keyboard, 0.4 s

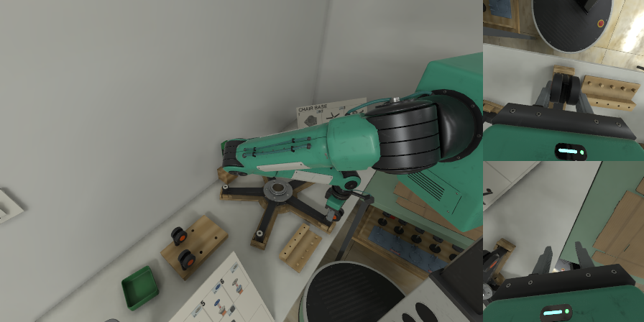R 597 684 833, 0 100 0, 99 0 -17, 47. L 325 754 539, -1 100 0, -67 0 -74, 42. Base. Camera 852, -3 65 76, 100 5 0

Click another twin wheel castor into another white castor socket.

L> r7 w1 x10
